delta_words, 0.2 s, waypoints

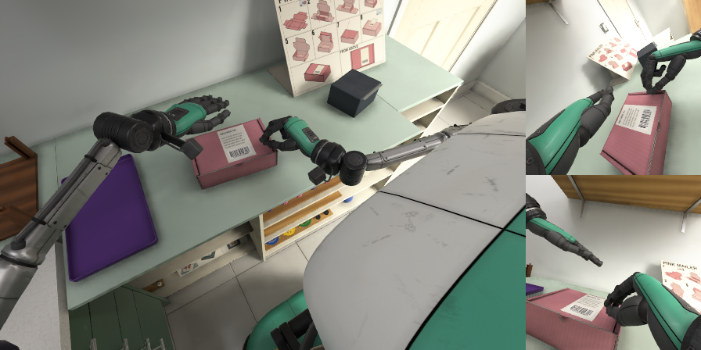R -3 468 420, -74 60 30, -26 -67 70, 0, tips 15 43 124, 24 51 125, 7 52 125, -10 41 60, -22 40 55. L -145 430 391, 10 97 23, -39 25 -89, 28, tips 55 -103 72, 29 -142 99, 4 -150 106, -17 -144 99, -41 -121 87. Base. Camera 1464, -2 83 56, 100 3 0

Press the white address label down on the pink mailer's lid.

R down 5 tipnear 1t500503499i499498499m500498499r500500500l500500500 L right 12 down 19 near 1 tipaway 1 ccw 5 close 1t499500502i499499499m500498497r500499499l501498498 B500500500
